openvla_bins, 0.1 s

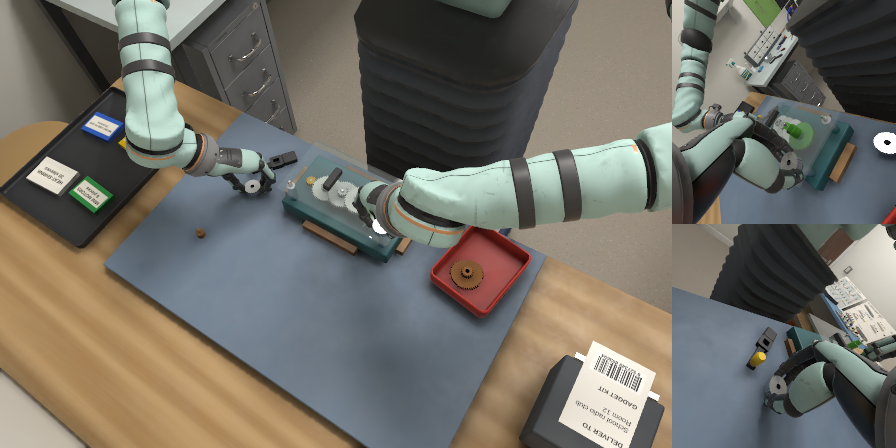R -142 -65 871, 10 49 87, 98 -17 -1, 21, tips 13 21 105, 19 55 105, 4 54 105. L 67 1 730, 10 50 86, 63 64 -44, 21, tips 13 -22 104, 18 -56 106, 2 -55 105. Base. Camera 1558, -10 -49 -86

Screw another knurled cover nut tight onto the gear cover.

128 128 128 128 128 128 19 128 128 128 128 128 128 128 128 128 128 128 128 133 149 164 18 128 128 128 128 128 128 128 128 128 128 128 128
